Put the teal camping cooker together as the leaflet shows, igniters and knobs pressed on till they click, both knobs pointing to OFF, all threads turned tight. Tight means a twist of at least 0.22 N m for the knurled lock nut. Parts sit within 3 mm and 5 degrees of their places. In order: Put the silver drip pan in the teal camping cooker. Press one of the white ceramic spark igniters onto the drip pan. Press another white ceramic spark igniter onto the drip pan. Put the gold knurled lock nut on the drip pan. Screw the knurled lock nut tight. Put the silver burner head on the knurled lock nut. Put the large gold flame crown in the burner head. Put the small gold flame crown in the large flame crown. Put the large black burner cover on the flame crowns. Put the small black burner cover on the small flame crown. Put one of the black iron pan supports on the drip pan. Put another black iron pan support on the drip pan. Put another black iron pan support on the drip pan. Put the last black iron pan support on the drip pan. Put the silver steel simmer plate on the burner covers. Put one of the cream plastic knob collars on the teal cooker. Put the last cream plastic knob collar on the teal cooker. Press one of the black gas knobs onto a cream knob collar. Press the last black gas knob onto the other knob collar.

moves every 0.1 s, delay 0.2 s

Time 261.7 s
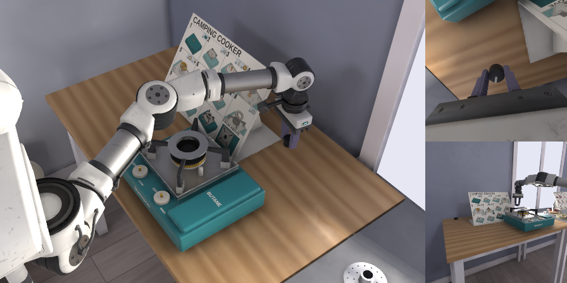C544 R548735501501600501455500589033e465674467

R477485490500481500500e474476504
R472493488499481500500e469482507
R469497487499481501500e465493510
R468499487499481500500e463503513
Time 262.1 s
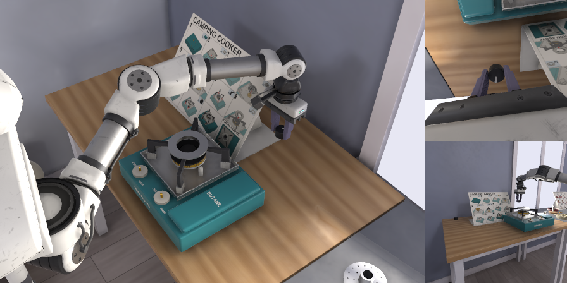C544 R541725497501600501432500573033e455664468

R468500486499481500500e463504511
R468500486500481500500e464506510
R468499486500481500500e466503507
R468500487499481500500e467501505
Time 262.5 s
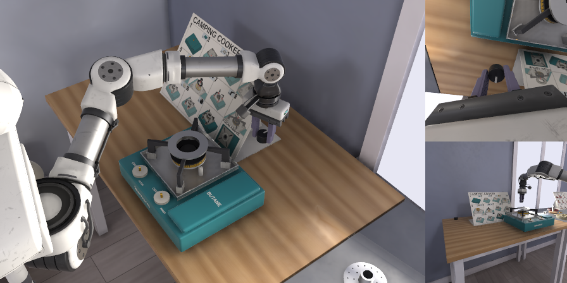C544 R526725491500600500413500549033e436664473

R468500487499481500500e467504504
R468500486500481500500e468502502
R468500486500481500500e469497499
R468499486499481501500e469497498
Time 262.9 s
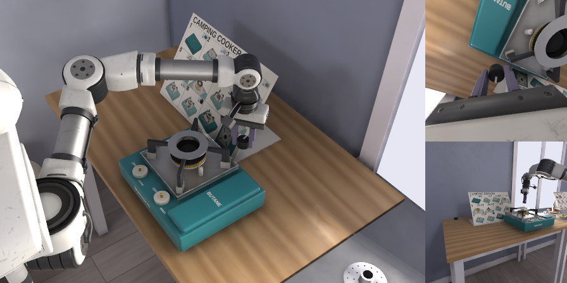C544 R513725485501600500403501523033e421665475

R468500486499481501500e469505499
R469500487499481500500e468506498
R469500487500481500500e468498494
R468500486500481500500e469493491
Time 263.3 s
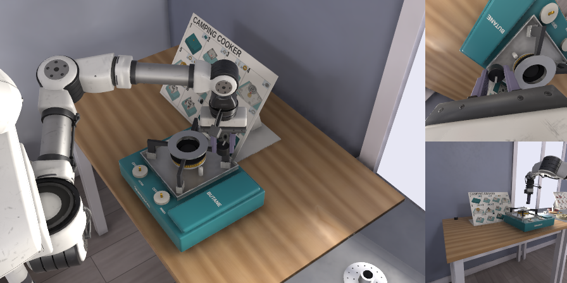C544 R501725479500600500400500499033e411664474

R468500486500481500500e469495490
R468500486499481500500e468506493
R468500486499481500500e469510493
R468500487499481500500e469503489
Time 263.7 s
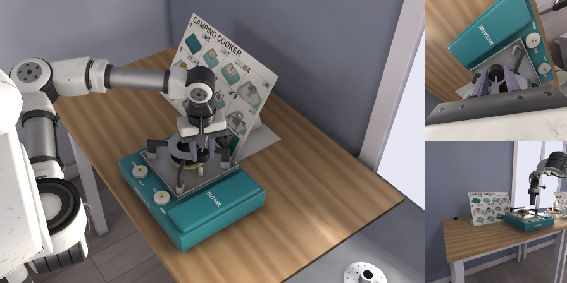C544 R486725473500600501405501468033e395664470

R468500487500481501500e469497486
R469502487500481501500
R471504487500481500500
R475507489499482500500
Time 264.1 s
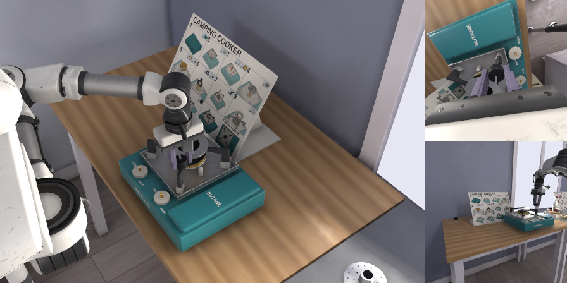C544 R475725468500600500416500446033e385665466

R480512491499484500500
R487522495499486500500
R493530497500487500500
R498530498500491500500
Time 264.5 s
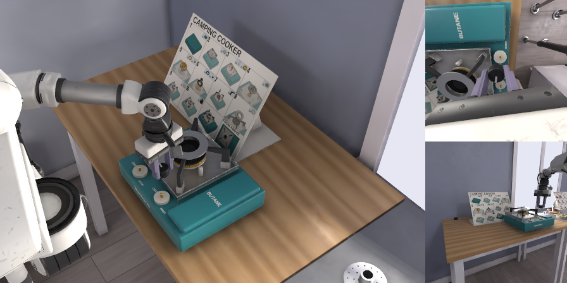C544 R464728463500600500432500426033e374664459

R500525499500495500500
R500515500500498500500
hold
hold
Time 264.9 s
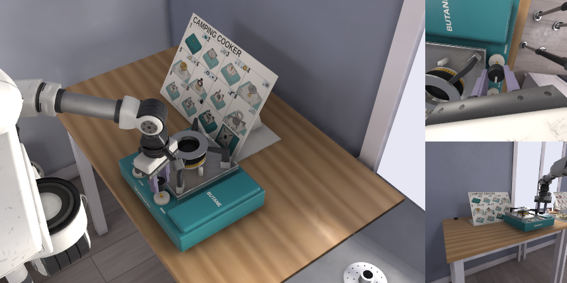C544 R463740462500600499443500417033e374667460

hold
hold
hold
R501500501
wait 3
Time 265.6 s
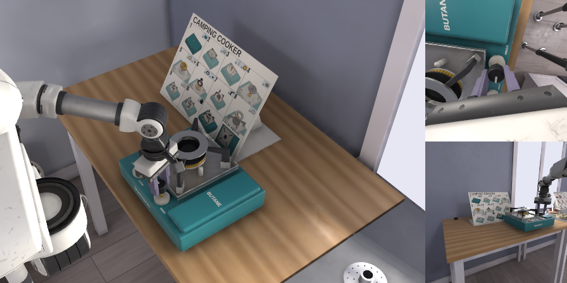C544 R463741462500600500444500417033e374667461

R500502497
R501504494500500501500
R501504495
hold
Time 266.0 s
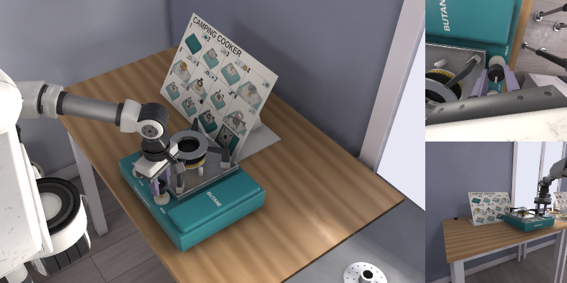C544 R463742461500600500444500417033e374667461

R500503500
R500506500
R500507500
R500506500
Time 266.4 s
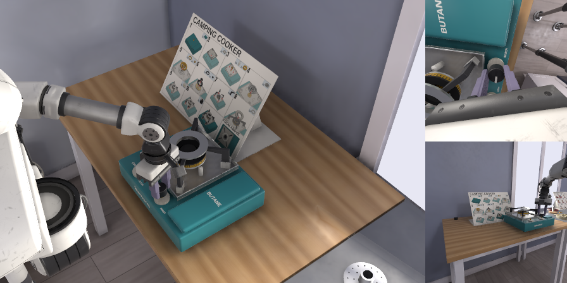C544 R463743461499600500444499417033e375667461

R500505500
hold
hold
hold
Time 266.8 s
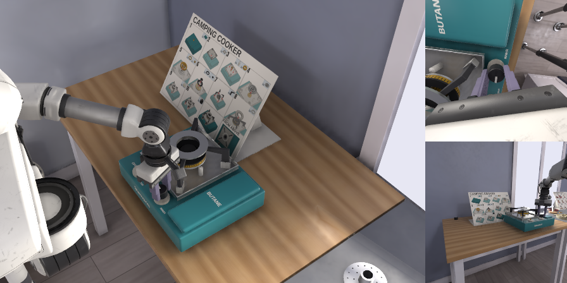C544 R463745461499600500444500417033e375668462

hold
hold
R500504500
R500508500
R499509500
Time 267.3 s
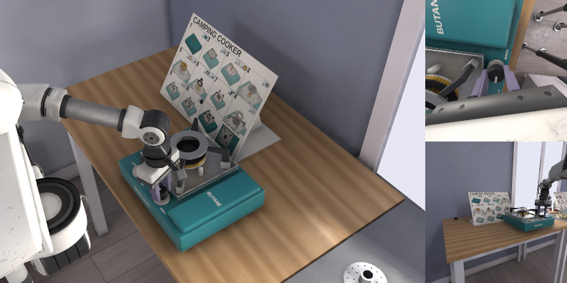C544 R463745461499600500444499417033e375669462

R499508500
R499508500
hold
R499506500
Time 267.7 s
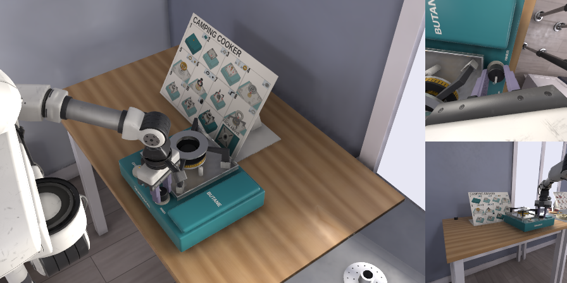C544 R463747461500600500444499417033e376669462

R499504500
R499503500
hold
hold
R499501500
R499499500
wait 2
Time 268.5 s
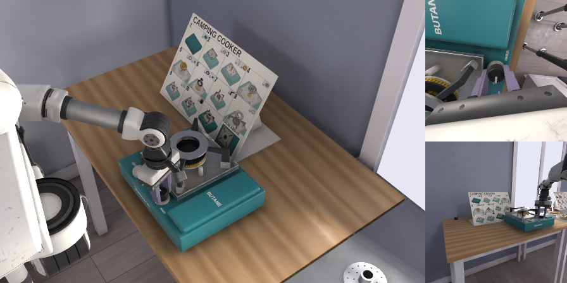C544 R463747461500600500444499417033e375669462

R499500500
R499501500500500500512
hold
hold
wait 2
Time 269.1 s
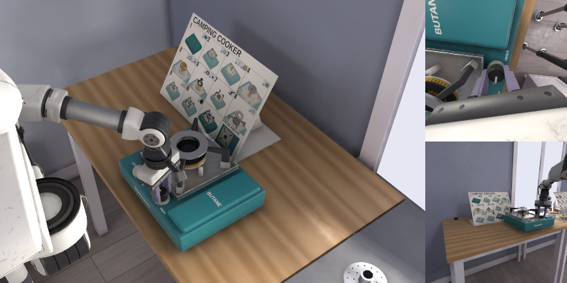C544 R463747460499600499443499418042e375669462

hold
R501490503
R501477503501501500500
R502463503502506500500e498487494
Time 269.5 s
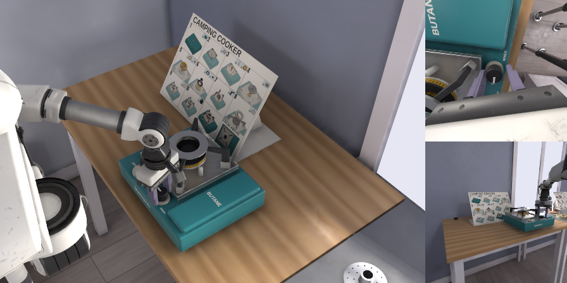C544 R463747460499600499443499418044e375669462

R500458501502511501500
R500452501501515501500
R500450501501517502500e500485493
R500457500501515502500e501496499
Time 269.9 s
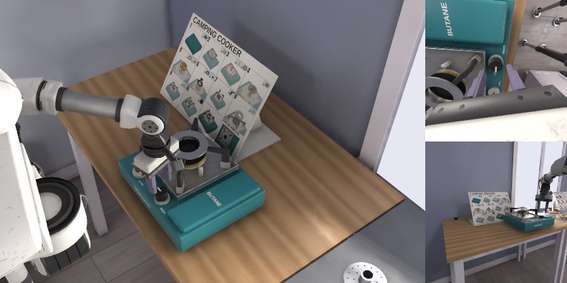C544 R463734461499600501437500422045e374664460

R500469500501511501500e502509505
R500484500500506500500e500510505
R500494500e501505503
hold
